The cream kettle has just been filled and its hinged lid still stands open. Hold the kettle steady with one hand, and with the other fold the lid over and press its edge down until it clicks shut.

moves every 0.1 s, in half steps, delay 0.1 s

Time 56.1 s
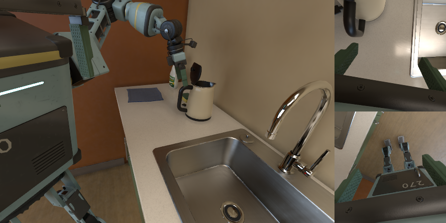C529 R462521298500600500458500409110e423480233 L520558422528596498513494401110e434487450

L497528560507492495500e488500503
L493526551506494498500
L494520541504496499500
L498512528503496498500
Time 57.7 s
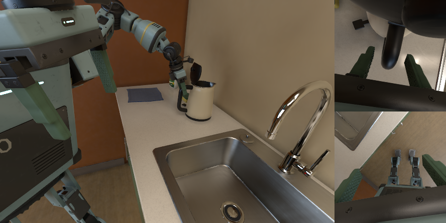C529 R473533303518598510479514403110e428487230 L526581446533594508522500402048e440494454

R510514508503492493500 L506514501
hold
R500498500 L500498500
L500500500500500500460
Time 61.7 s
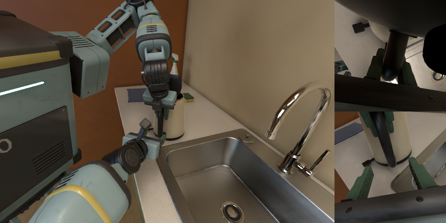C529 R492591365531530590594500467065e450557244 L499585385510594533595501469023e476486427

hold
hold
hold
L500500500500500500500
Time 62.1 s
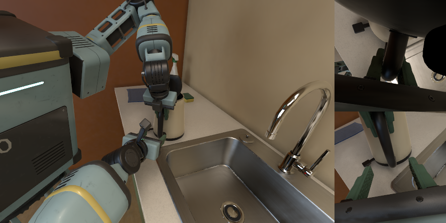C529 R492591364531530590594500467065e450557244 L499585385510594533595501468023e476487426

hold
hold
hold
L500498500500500500524
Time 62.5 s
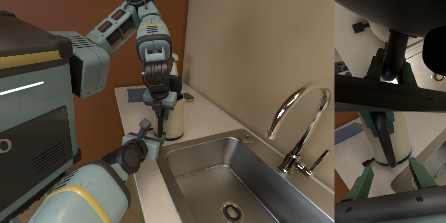C529 R492591365531530590594500467065e450557244 L499585385510594533595502468023e476486426

hold
hold
hold
hold
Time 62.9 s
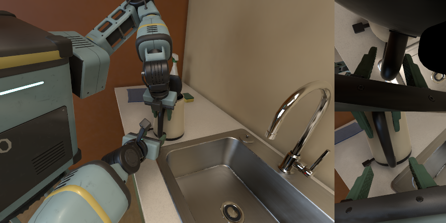C529 R492591365531530590594500467065e450557244 L499585385510594534595502468047e476486426

R504496517 L499486496499502498500
R511492541 L498462489498508497500
R515488560 L498440487499514498500
R518486565502500499477 L501428484500518500460
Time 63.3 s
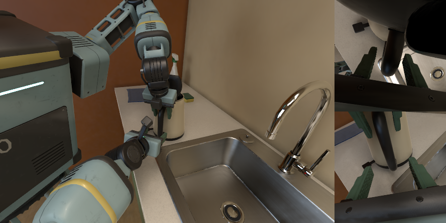C529 R493590368531530590594500467065e451557248 L499581384512594532594500466047e474485427

R518488558 L506420484500522500460
R515492543500500500460 L509416484500524500460
R509494528500500500460 L511414488500522500466
R503496512500500500471 L514414493500522500500
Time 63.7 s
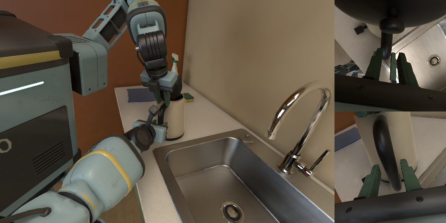C529 R497588381531530590594500467029e454554260 L500564380517594530587500451019e466481430

R499498503 L521422503500522500500
L527434515500520500500
L527460525500516500500
L520488530500514500500
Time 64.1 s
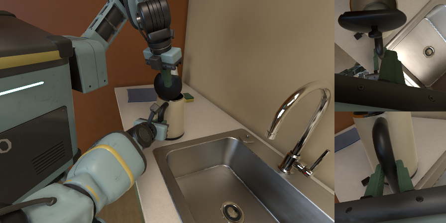C529 R497588382531530590594500467023e454554262 L504547380522594527578499438000e460481435

L513504523502508499500
L505504511
hold
L500500500500500500500
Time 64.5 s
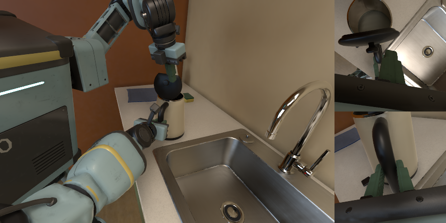C529 R497588382531530590594500467023e454554262 L508546385524594525574499433000e459485439

hold
hold
hold
hold
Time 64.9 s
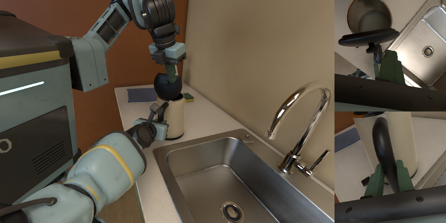C529 R497588382531530590594500467023e454554262 L508546385524594525574499433000e459485440

hold
R498496501
hold
hold
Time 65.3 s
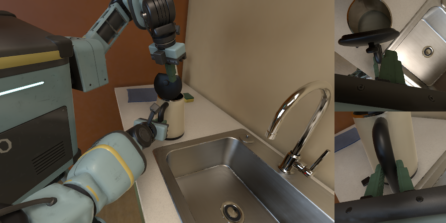C529 R497588382531530590594500467023e454554262 L508546385524594525574499433000e459485440

hold
L509506520
L518512544499502503500
L522518557
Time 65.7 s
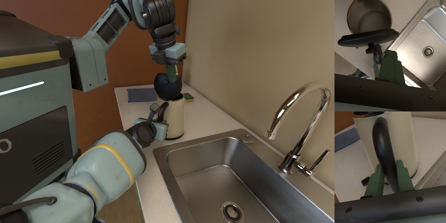C529 R497588382532530590594500467023e454554262 L508546387524594526574500433000e459486441

L520520561
L520530561
L521540563e488562540
L522548560e488558535
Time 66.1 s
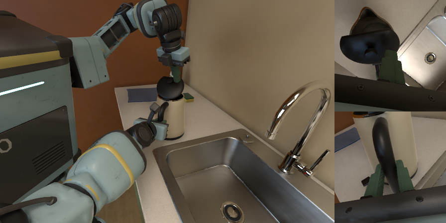C529 R497588382532530590594500467023e454553262 L513551400523594525574500432000e457499450

L520552554e488548528
L515550543
L509544530
L504536517
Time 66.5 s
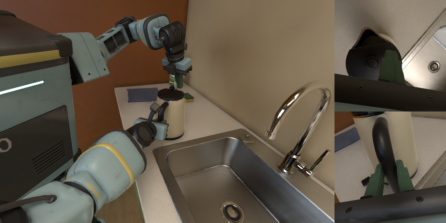C529 R497588382531530590594500467023e454553262 L518562412523594525574500432000e455509457

R500498500 L500532507
L499528503
L499532503
R500498500501500502500
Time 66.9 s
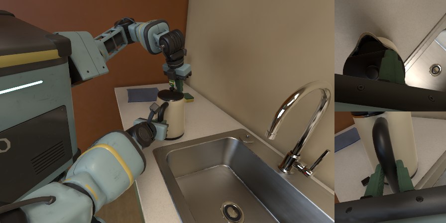C529 R497588382532530590594500467023e454553262 L518566414524594525574499432000e453510457

R501496502
hold
hold
L498506501499496503500
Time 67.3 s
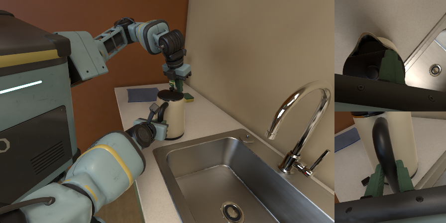C529 R497588382532530590594500467023e454554262 L518567414525594525574499432000e453510457

R501496502501500502540 L494482495499492503500
R501496502501500502540 L485452479499488503500
R498500494500500500536 L473434460500484500540
R488504465 L463448443500484500540
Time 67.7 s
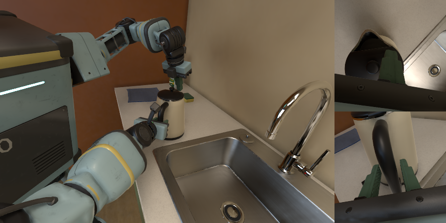C529 R497587383531530590594500467043e454554262 L517562412522594526577500436000e455510456

R480506436 L460468431500484500540
R475508413 L458492425501484502540
R469508405 L458514425500484500530
R470506414 L461536432500486500500
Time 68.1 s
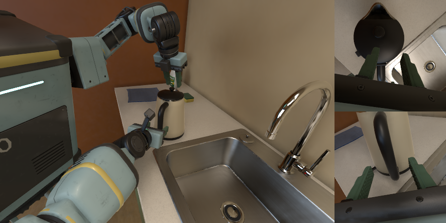C529 R494588373532530590594500467064e451556249 L510554400519594529583500445039e460498449

R476506434 L466554443498486501500
R488504465 L475572459498484501500
L482582474498484501500
L492578488497486499500
